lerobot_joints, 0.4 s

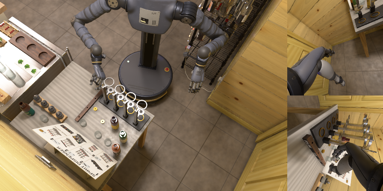R joints 15 52 -29 124 22 -51 -30, 544 -253 120, 70 -38 -60, 44 90 -5, 33, tips 15 23 124, 23 71 126, 6 71 125, -10 40 66, -21 39 60. L joints -14 52 20 138 47 -85 27, 394 347 145, 0 0 -100, -100 0 0, 96, tips 15 12 123, 21 -106 124, 4 -106 125, -13 -107 122, -28 -104 102. Torso joints 678. Base. Camera 1155 137 1463, -42 -5 -91, -21 98 4
{"right_j1.pos": 15.1, "right_j2.pos": 52.2, "right_j3.pos": -29.3, "right_j4.pos": 124.2, "right_j5.pos": 21.5, "right_j6.pos": -51.2, "right_j7.pos": -30.4, "right_grip.pos": 34, "right_thumb_x.pos": 14.9, "right_thumb_y.pos": 22.8, "right_thumb_z.pos": 124.2, "right_index_x.pos": 23.3, "right_index_y.pos": 70.6, "right_index_z.pos": 125.7, "right_middle_x.pos": 6.3, "right_middle_y.pos": 71.0, "right_middle_z.pos": 125.3, "right_ring_x.pos": -9.5, "right_ring_y.pos": 40.0, "right_ring_z.pos": 66.3, "right_little_x.pos": -21.4, "right_little_y.pos": 39.3, "right_little_z.pos": 59.7, "left_j1.pos": -13.9, "left_j2.pos": 52.3, "left_j3.pos": 19.5, "left_j4.pos": 138.5, "left_j5.pos": 47.1, "left_j6.pos": -85.1, "left_j7.pos": 27.3, "left_grip.pos": 100, "left_thumb_x.pos": 15.0, "left_thumb_y.pos": 12.0, "left_thumb_z.pos": 123.1, "left_index_x.pos": 21.1, "left_index_y.pos": -105.7, "left_index_z.pos": 124.2, "left_middle_x.pos": 4.0, "left_middle_y.pos": -106.2, "left_middle_z.pos": 125.3, "left_ring_x.pos": -12.6, "left_ring_y.pos": -106.9, "left_ring_z.pos": 121.5, "left_little_x.pos": -28.2, "left_little_y.pos": -104.4, "left_little_z.pos": 102.2, "t1.pos": 678.3, "forward.pos": 0.0, "left.pos": 0.0, "turn_left.pos": 0.0}

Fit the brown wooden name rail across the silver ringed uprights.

{"right_j1.pos": 37.2, "right_j2.pos": 48.8, "right_j3.pos": -34.9, "right_j4.pos": 98.9, "right_j5.pos": 64.8, "right_j6.pos": -61.9, "right_j7.pos": -45.1, "right_grip.pos": 35, "right_thumb_x.pos": 15.0, "right_thumb_y.pos": 22.7, "right_thumb_z.pos": 124.3, "right_index_x.pos": 23.3, "right_index_y.pos": 70.7, "right_index_z.pos": 125.7, "right_middle_x.pos": 6.3, "right_middle_y.pos": 71.1, "right_middle_z.pos": 125.3, "right_ring_x.pos": -9.6, "right_ring_y.pos": 39.8, "right_ring_z.pos": 66.2, "right_little_x.pos": -21.2, "right_little_y.pos": 39.4, "right_little_z.pos": 59.7, "left_j1.pos": -13.8, "left_j2.pos": 52.4, "left_j3.pos": 19.5, "left_j4.pos": 138.4, "left_j5.pos": 47.1, "left_j6.pos": -85.1, "left_j7.pos": 27.3, "left_grip.pos": 100, "left_thumb_x.pos": 15.0, "left_thumb_y.pos": 12.0, "left_thumb_z.pos": 123.1, "left_index_x.pos": 21.1, "left_index_y.pos": -105.7, "left_index_z.pos": 124.2, "left_middle_x.pos": 4.0, "left_middle_y.pos": -106.2, "left_middle_z.pos": 125.3, "left_ring_x.pos": -12.6, "left_ring_y.pos": -106.9, "left_ring_z.pos": 121.5, "left_little_x.pos": -28.2, "left_little_y.pos": -104.4, "left_little_z.pos": 102.2, "t1.pos": 678.4, "forward.pos": -0.1, "left.pos": 0.0, "turn_left.pos": 0.0}
